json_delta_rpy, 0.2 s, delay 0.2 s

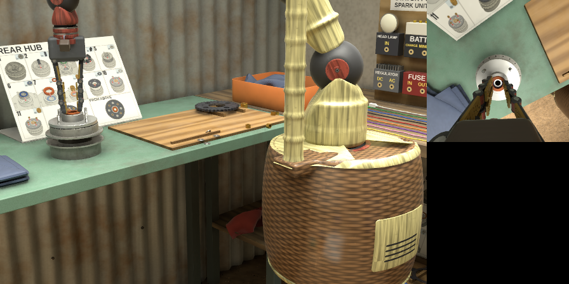R 513 494 975, 0 0 -100, -38 -92 0, 26. Base. Camera -975 1071 1306, 79 -55 -27, -57 -82 -1

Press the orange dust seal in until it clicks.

{"arm": {"position": {"x": -0.7, "y": -0.8, "z": -2.3}}}
